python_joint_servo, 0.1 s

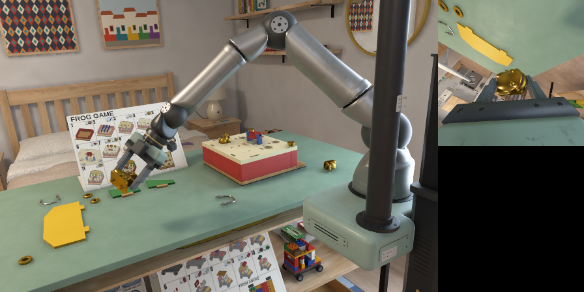R joints -35 41 25 94 38 13 70, 391 599 157, 6 70 -71, -80 -39 -45, 64. Torso joints 504. Base. Camera -511 751 502, 86 -42 -29, -46 -88 -7
arm.servo_j([-0.614, 0.709, 0.437, 1.639, 0.659, 0.231, 1.220])
arm.gripper.move(0.064)
torso.move(0.504)
base.move(0.000, 0.000, 0.000)

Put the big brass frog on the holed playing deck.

arm.servo_j([-0.598, 0.611, 0.359, 1.752, 0.565, 0.200, 1.140])
arm.gripper.move(0.053)
